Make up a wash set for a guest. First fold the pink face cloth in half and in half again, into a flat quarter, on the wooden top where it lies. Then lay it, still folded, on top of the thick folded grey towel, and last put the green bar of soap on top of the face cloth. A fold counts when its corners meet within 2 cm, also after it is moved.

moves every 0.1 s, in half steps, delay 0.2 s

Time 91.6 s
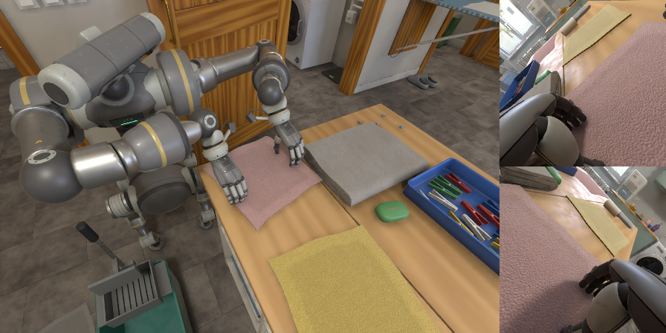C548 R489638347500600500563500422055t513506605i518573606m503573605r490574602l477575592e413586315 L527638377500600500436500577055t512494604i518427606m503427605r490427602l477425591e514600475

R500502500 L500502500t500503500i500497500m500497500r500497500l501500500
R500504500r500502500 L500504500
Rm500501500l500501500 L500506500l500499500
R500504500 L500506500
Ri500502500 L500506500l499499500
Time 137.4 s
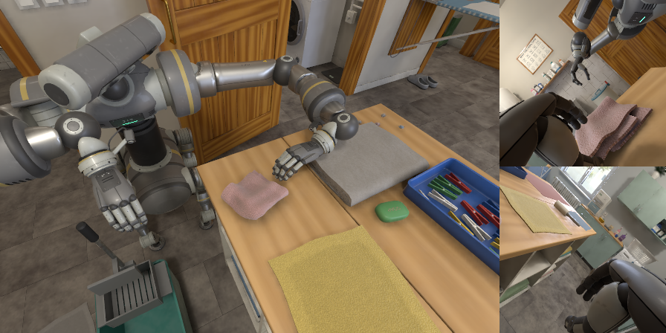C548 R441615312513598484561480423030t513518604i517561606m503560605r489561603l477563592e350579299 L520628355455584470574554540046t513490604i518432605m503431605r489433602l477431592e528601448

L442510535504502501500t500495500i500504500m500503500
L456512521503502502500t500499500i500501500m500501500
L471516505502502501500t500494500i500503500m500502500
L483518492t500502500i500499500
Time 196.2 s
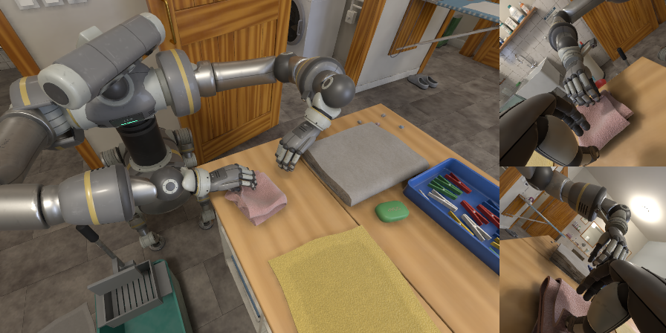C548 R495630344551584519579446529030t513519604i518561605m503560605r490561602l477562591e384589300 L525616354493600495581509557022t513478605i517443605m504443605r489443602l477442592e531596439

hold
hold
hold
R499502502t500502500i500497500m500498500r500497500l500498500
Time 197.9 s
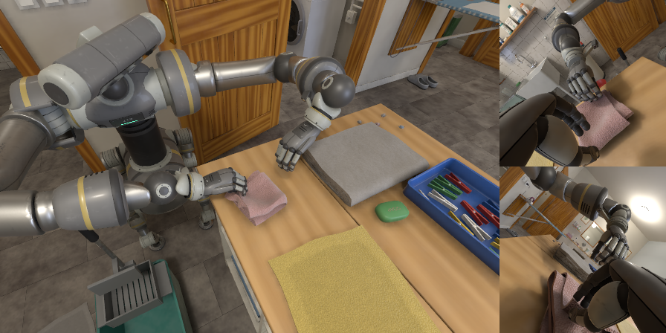C548 R492632343551584519579446529006t513529604i518548605m503547606r490548602l477549591e381592299 L525616353493600495581509557022t513478605i517443605m504443605r489443602l477442592e531596439

Rt501513495i500493497m501495498r500494500l500494500
Ri499493498
Rt501512496
hold
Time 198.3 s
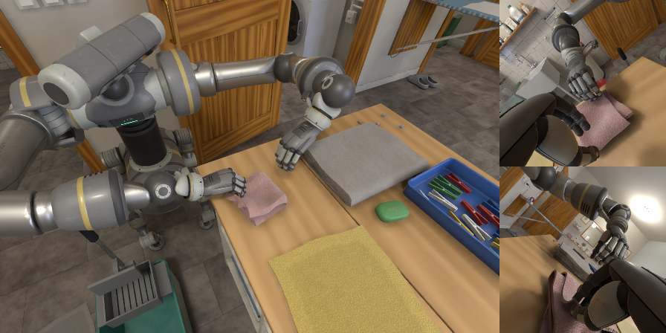C548 R492632343551584519579446529000t513532603i518545604m503546605r490542603l477543592e381591299 L525616353493600495581509557022t513478605i517443605m504443605r489443602l477442592e531596439

R499498502501500498500
R494490501506500489500t501512496m500495499r500499500
R488484499509498479500m500495498
R482488494511496473500t502513495i500494498l500499500
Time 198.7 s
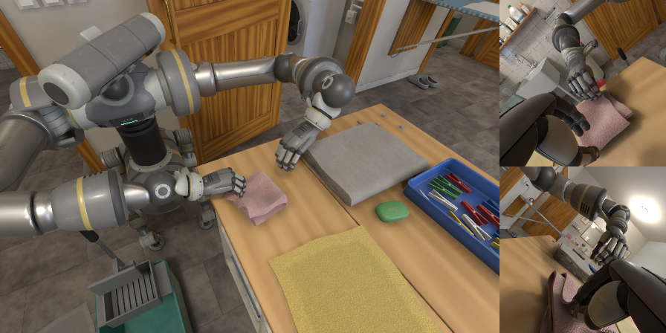C548 R492631344554582520577443528000t513532604i517544605m504546605r490541603l477542591e379595298 L525616354493600495581509557022t513478605i517443605m504443605r489443602l477442592e531596439

R477494494511494470500m500495498r500499500
R475504496511496470500
R477510497511500473500
R481514498509500479500
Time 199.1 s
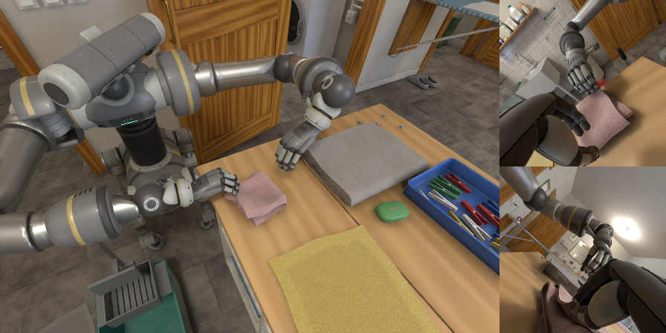C548 R487629343569567528562426525000t513533604i517544605m504545606r490540603l477541591e370612297 L525616354493600495581509557022t513478605i517443605m504443605r489443602l477442592e531596439

R487514497506500482500i500493497
R494508498
hold
Rm500494497
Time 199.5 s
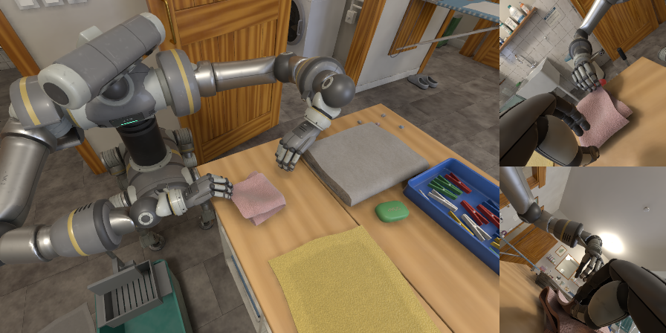C548 R485632342577556531552417521000t513533604i517544605m504546606r490540603l477541591e365625300 L525616353493600495581509557022t513478605i517443605m504443605r489443602l477442592e531596439

hold
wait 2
R506480502499500504500
R512458501497500510500
R518450504493498515500
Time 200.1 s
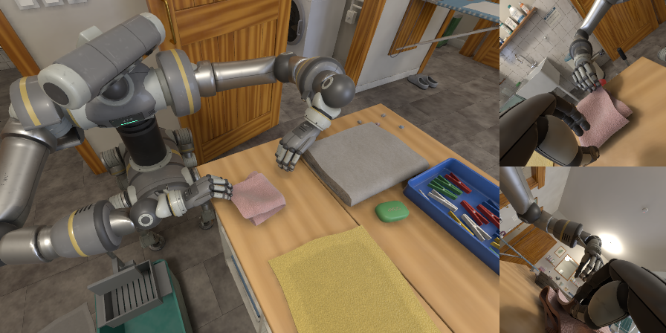C548 R485631342576557531553418521000t513533604i518544605m503545606r490540603l477541591e366623299 L525616353493600495581509557022t513478605i517443605m504443605r489443602l477442592e531596439

R522454504493498515500 L500500500
R525458504494498513500
R528462507494496513500
R531462506494496513500
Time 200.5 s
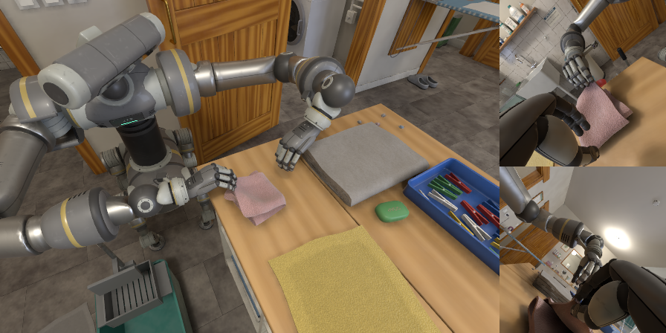C548 R489621343570565530560424525000t513533604i518544605m503545606r490540603l477541591e373604297 L525616353493600495581509557022t513478605i517443605m504443605r489443602l477442592e531596439

R529466508496496512500
R519482505497498508500
hold
hold
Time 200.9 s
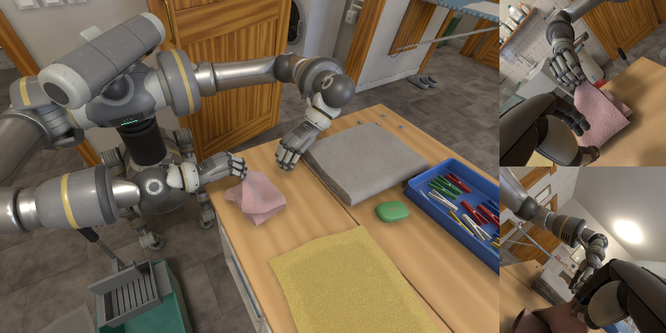C548 R495614344563572529566431530000t513533604i518544605m503545606r490540603l477541591e380584300 L525616353493600495581509557022t513478605i517443605m504443605r489443602l477442592e531596439

hold
R499498502
hold
hold
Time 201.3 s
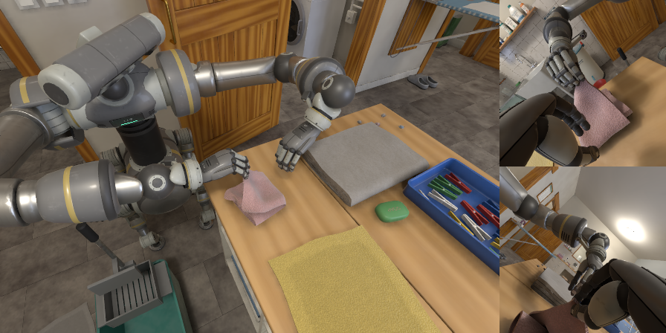C548 R495614344562573529566431530000t513533604i518544605m503545606r490540603l477541591e380584300 L525616353493600495581509557022t513478605i517443605m504443605r489443602l477442592e531596439

R500514490500500497500
R499528479501500496500
R497534475502502494500
R493534479503502492500
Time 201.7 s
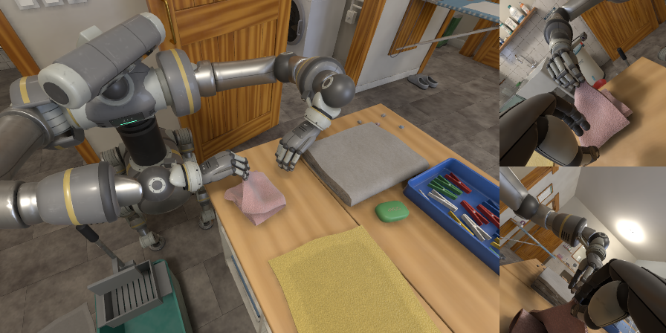C548 R495617342564572529565430530000t513533604i518544605m503545606r490540603l477541591e380587299 L525616353493600495581509557022t513478605i517443605m504443605r489443602l477442592e531596439

R488536486503500490500
R487534490504500488500
R485530496505500491500
R484524500503500492500
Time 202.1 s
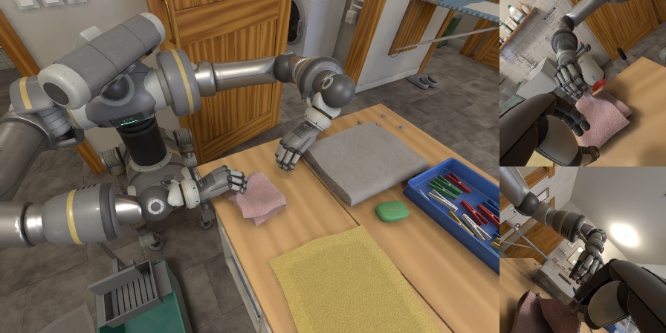C548 R493624339569566530560425527000t513533604i518544605m503545606r490540603l477541591e376600297 L525616353493600495581509557022t513478605i517443605m504443605r489443602l477442592e531596439

R485520503502500494500
R486516504502500494500
R491510505
hold
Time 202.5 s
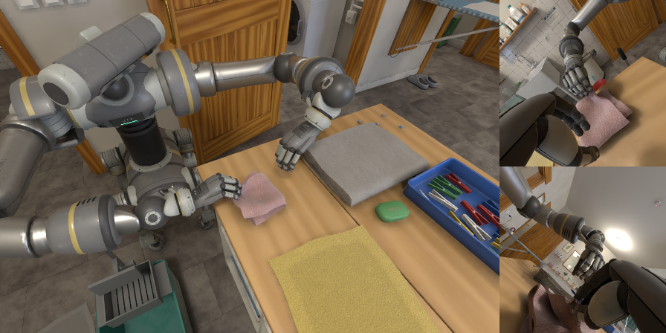C548 R490628339572562532556421526000t513533604i518544605m503545606r490540603l477541591e372610297 L525616353493600495581509557022t513478605i517443605m504443605r489443602l477442592e531596439

hold
hold
R495502503498498509500
R488504506495498516500
R491504508494500513500
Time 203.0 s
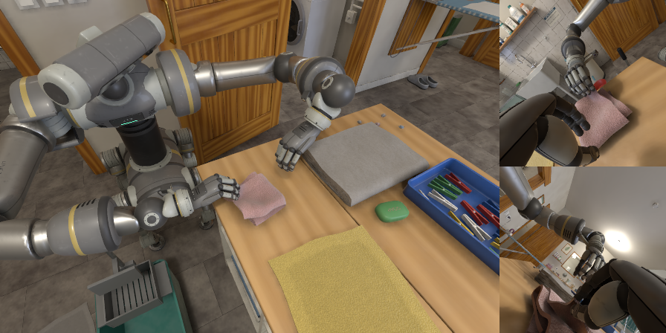C548 R489629340572562532557422526000t513533604i518544605m503545606r490540603l477541591e372608297 L525616353493600495581509557022t513478605i517443605m504443605r489443602l477442592e531596439

R497510508497500510500
R503514505497500508500
R508512506
R509510507499500502500
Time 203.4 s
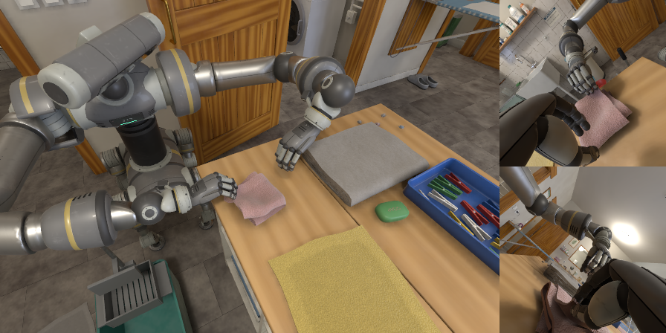C548 R487631341565570530564428529000t513533604i518544605m503545606r490540603l477541591e372603297 L525616353493600495581509557022t513478605i517443605m504443605r489443602l477442592e531596439

R509508507
R511508506
R509508505
R505504504
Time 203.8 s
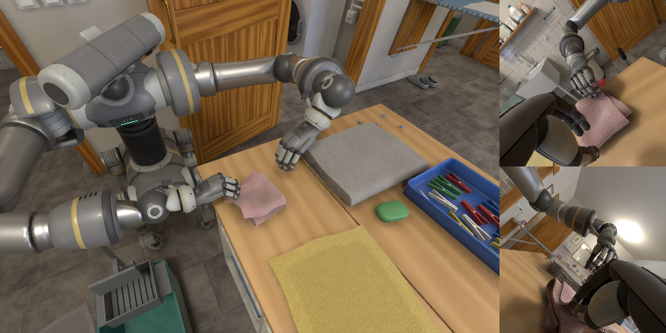C548 R489633343564571529564429529000t513533604i518544605m503545606r490540603l477541591e375605297 L525616353493600495581509557022t513478605i517443605m504443605r489443602l477442592e531596439

hold
hold
hold
R501496498 L470502502486500499500t500496500i500504500m500504500r500504500l500503500
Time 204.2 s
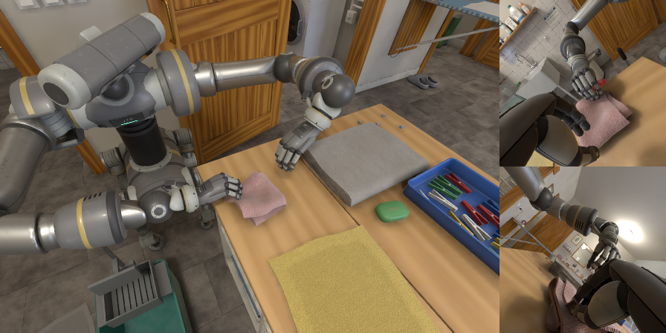C548 R490634343564571529564429529000t513533604i518544605m503545606r490540603l477541591e375606297 L525616353493600495581509557022t513478605i517443605m504443605r489443602l477442592e531596439

R501492496 L438504505472498496500t500494500i500505500m500505500r500506500l500505500
R502488494 L427504506467498494500i500506500m500506500r500506500l500505500
R502490491 L429508503467500497500t500495500i500506500m500506500r500506500l500505500
R504494488501498498500 L434516499470500497500t500495500i500505500m500506500r500505500l500505500
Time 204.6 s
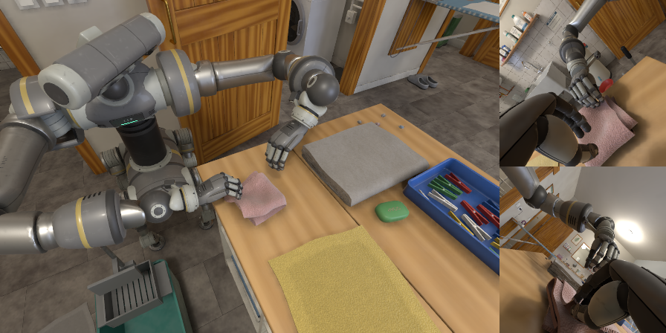C548 R491632342564571529564429529000t513533604i518544605m503545606r490540603l477541591e376604297 L514617353496598479581516556013t513473605i517448606m504448606r489448603l477446592e528597448

R504494485 L438520497472500496500t500495498i500503499m500502499l500504500
R503492487501496498500 L445524495474500497500t500499500i500502500m500502500l500501500
R502494484501496498500 L454530494478500498500t500499500m500501500l500501500
R504496482502498497500 L467534494487498497500
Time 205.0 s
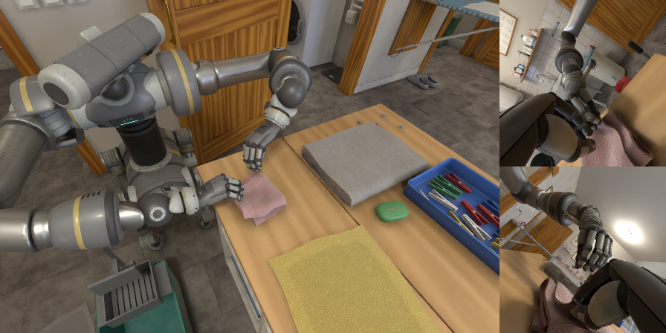C548 R491631340565570531563428530000t513533604i518544605m503545606r490540603l477541591e377599297 L501621352499591458582525552003t513468604i517453605m504452605r489453603l477451592e525599457

R502496484501498496500 L479534494494500498500
L490522497497500500500
hold
hold
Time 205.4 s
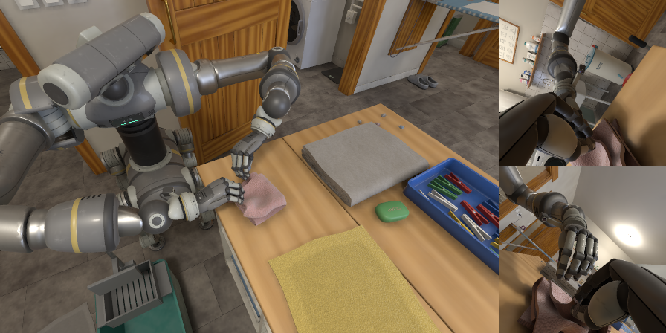C548 R492630337565568533561427530000t513533604i518544605m503545606r490540603l477541591e377596297 L495627351500588452582527550002t513468604i517454606m504453605r489453602l477451592e524600458

hold
R501500498 L501512498
L500522500
L500524500
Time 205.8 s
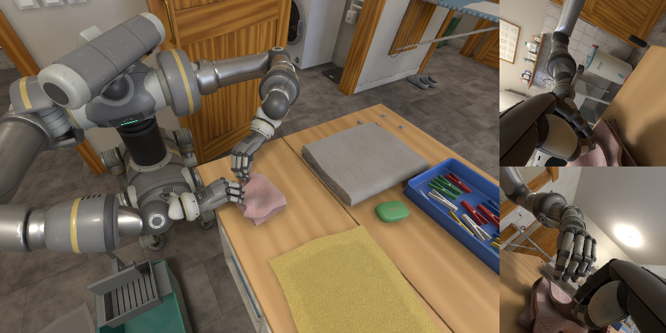C548 R492630337566568533561427530000t513533604i518544605m503545606r490540603l477541591e377596297 L495628351500588452582528550002t513468604i517454606m504453605r489453602l477451592e524600458

L500522500
L501520498
L502518497501502498500
L501514496
